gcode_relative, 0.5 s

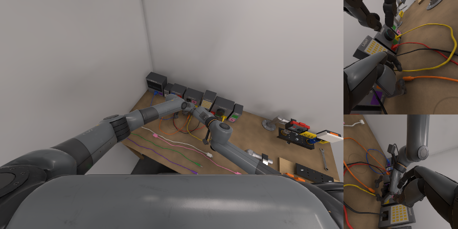R 492 -157 964, 64 -13 -76, 57 74 36, 9, tips 20 27 124, 25 60 119, 6 45 115, -12 33 68. L 561 -132 840, 13 -10 -99, -10 99 -11, 11, tips 18 -27 107, 26 -66 109, 6 -44 75, -13 -40 67. Base. Head 0 58. Camera 119 -2 1548, 53 0 -85, 0 -100 0

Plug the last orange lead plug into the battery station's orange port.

T1 G91 G1 X0.0 Y0.0 Z0.0 A0.0 B0.0 C0.0 S9.2
T2 G91 G1 X0.3 Y0.2 Z-3.3 A0.0 B0.0 C0.0 S11.8
